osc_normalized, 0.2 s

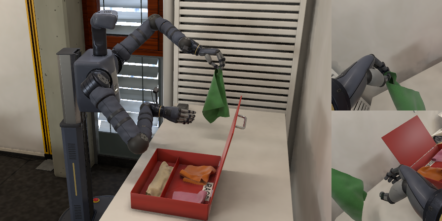R 508 -76 1003, 88 41 -24, 45 -87 20, 40, tips 15 19 124, 21 74 125, 4 74 125, -13 75 122, -28 77 109. L 652 45 1204, 51 -23 -83, -81 17 -55, 0, tips 15 -43 123, 20 -54 126, 4 -53 125, -12 -47 122, -27 -50 109. Base. Camera 482 -1881 1747, -5 92 -38, 100 6 0

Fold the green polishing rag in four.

[-0.016, -0.004, 0.010, 0.013, -0.005, 0.038, 0.17, 0.000, 0.000, 0.000, 0.000, 0.000, 0.000, 0.000, 0.000, 0.000, 0.000, 0.000, 0.000, 0.000, 0.000, 0.000, -0.014, -0.008, 0.005, -0.004, -0.012, -0.159, 1.00, 0.000, 0.000, 0.000, 0.000, 0.000, 0.000, 0.000, 0.000, 0.000, 0.000, 0.000, 0.000, 0.000, 0.000, 0.000, 0.000, 0.000, 0.000]
